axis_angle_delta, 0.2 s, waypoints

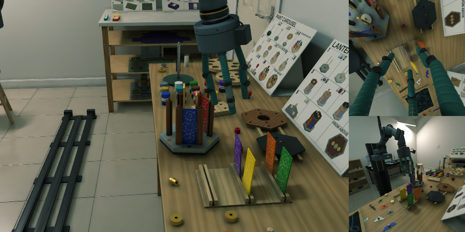R 780 -37 1028, 24 0 -97, 91 36 22, 72. Base. Camera 564 -799 1360, 9 90 -43, 99 -10 0

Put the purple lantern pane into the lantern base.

position: 2.1 -2.1 -2.0; rotation: 0.25 -0.24 -0.94 13.9
base: 0.0 0.0 0.0
